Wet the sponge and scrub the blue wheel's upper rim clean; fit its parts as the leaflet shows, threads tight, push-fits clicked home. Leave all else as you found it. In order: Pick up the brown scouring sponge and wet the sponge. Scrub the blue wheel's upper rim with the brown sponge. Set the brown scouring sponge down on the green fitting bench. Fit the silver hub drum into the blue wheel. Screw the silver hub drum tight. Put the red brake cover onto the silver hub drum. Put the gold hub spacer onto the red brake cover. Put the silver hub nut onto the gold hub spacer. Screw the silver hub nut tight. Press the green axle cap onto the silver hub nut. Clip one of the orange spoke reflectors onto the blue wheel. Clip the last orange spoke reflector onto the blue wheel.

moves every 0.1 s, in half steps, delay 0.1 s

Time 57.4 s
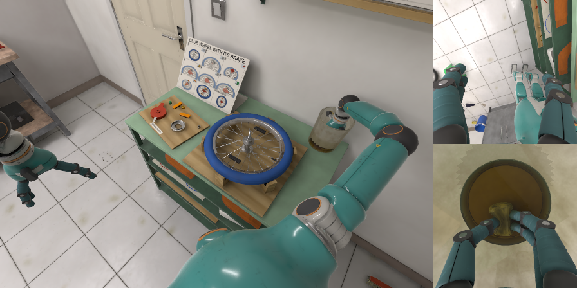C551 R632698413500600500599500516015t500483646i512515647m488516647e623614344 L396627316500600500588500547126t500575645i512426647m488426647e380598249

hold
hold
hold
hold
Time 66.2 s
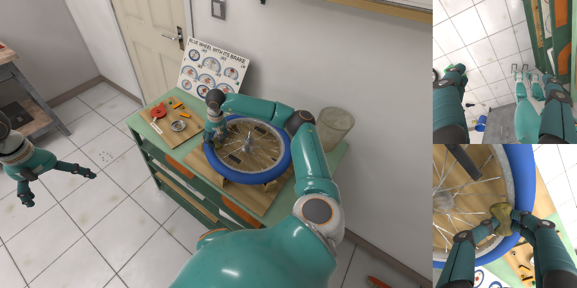C551 R498678399500600499403500476016t500482646i512515647m488515646e568628375 L396627316500600500588500547126t500575645i512426647m488426647e380598249

Rt500505498i500496499
hold
hold
R500478500
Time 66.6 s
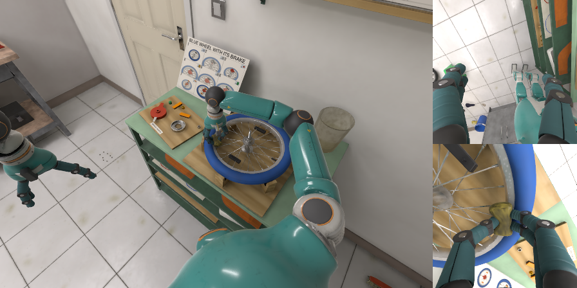C551 R498678401500600500402500478015t500482646i512515647m488515646e568628375 L396627316500600500588500547126t500575645i512426647m488426647e380598249

R506452498
R528426493t500506498m500497499
R555412484500498500500
R579410478500496500500e573436480
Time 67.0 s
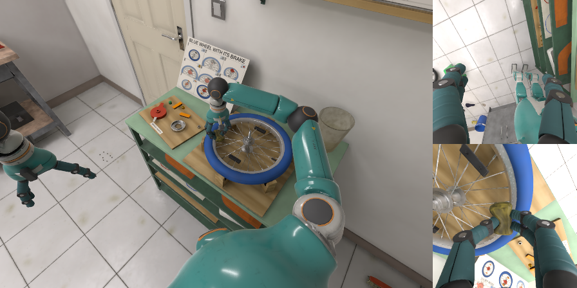C551 R504663399500600500402500478016t500483646i512515647m488516647e573621374 L396627316500600500588500547126t500575645i512426647m488426647e380598249

R593420475500494500500e583438473
R603434469498494500500e595460463
R609450467498494500500e597470455
R613454469498496498500m500496499
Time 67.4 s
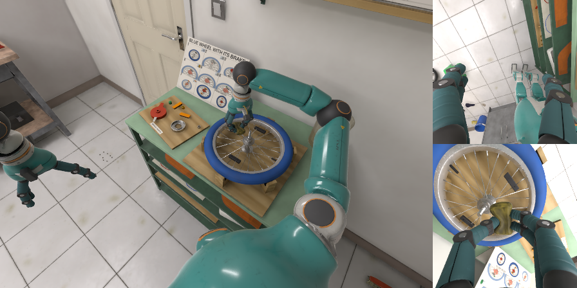C551 R527648393499600501404499473016t500483646i512515647m488516647e594611366 L396627316500600500588500547126t500575645i512426647m488426647e380598249

R607458469498496498500t500506498i500495498
R583466475500496500500
R555480484500496500500
R528490493498498498500
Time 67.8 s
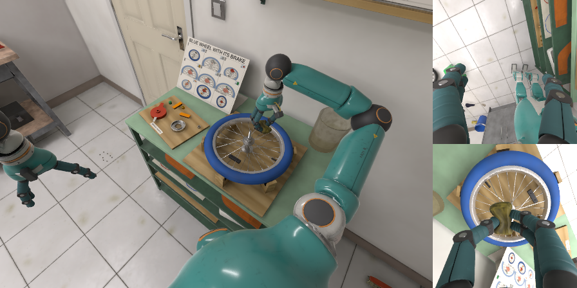C551 R545641387499600501404499470015t500483646i512515647m488516647e609606355 L397627316500600500588500547126t500575645i512426647m488426647e380598249

hold
hold
hold
hold
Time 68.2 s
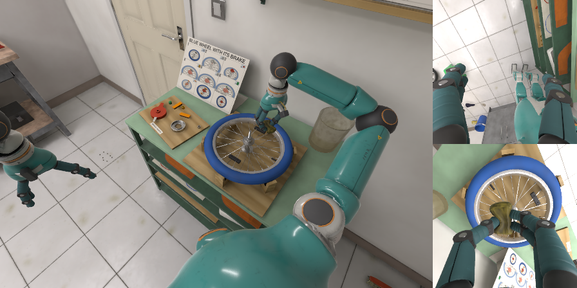C551 R546640387500600500405500470015t500483646i512515647m488516647e610606354 L396627316500600500588500547126t500575645i512426647m488426647e380598249

hold
hold
B500501498
B502503493
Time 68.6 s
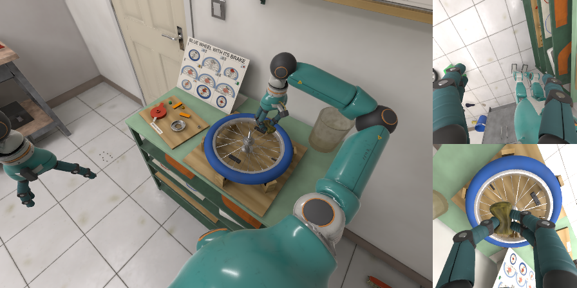C551 R547640387500600500404500471015t500483646i512515647m488516647e610606354 L396627316500600500588500547126t500575645i512426647m488426647e380598250

B504506485
B505509476
B507513468
B509516460
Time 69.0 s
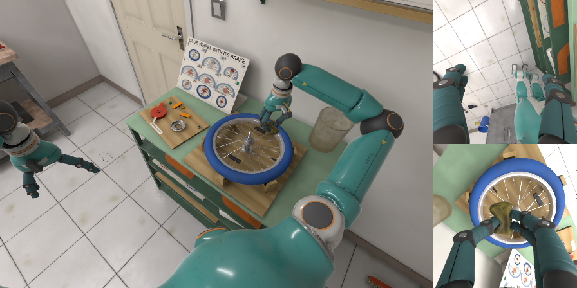C551 R552640384500600500403500477015t500483646i512515647m488516647e612606348 L397627325500600500591500540126t500575645i512426647m488426647e376598259

B511518453
B513520447
B514522441
B515524436
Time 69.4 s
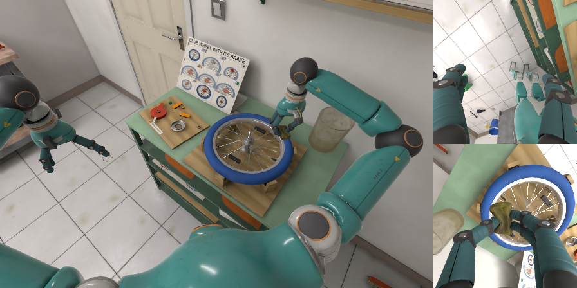C551 R562640378500600500400500493015t500483646i512515647m488516647e616606332 L400627344500600500597500525126t500575645i512426647m488426647e368598283

B516526432
B518527428
B519529424
B519529422
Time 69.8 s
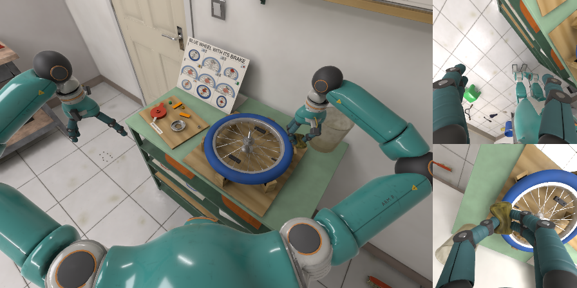C551 R573640368500600500401500512015t500483646i512515647m488516647e617606316 L407627366500600500600500506126t500575645i512426647m488426647e365598307

B520530419
B520530419
B520530419
B519530420
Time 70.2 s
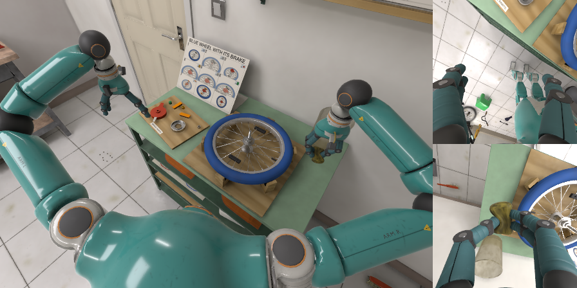C551 R585640350500600500408500539015t500483646i512515647m488516647e612606285 L425627394500600500598500478126t500575645i512426647m488426647e370598354

B519530422
B518528425
B517527428
B516526432
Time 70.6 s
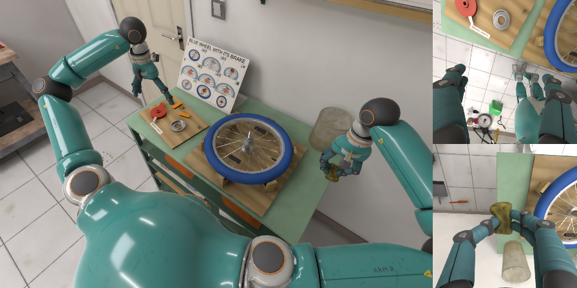C551 R591640334500600500420500560015t500483646i512515647m488516647e602606263 L446627413500600500590500456126t500575645i512426647m488426647e382598387

B515524437
B514521443
B512519449
B510517456
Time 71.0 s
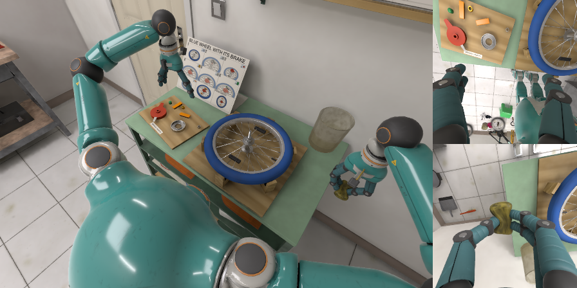C551 R593640320500600500432500573015t500483646i512515647m488516647e592606249 L465627425500600500580500441126t500575645i512426647m488426647e398598410

B509515463
B507512470
B505508478
B503505486
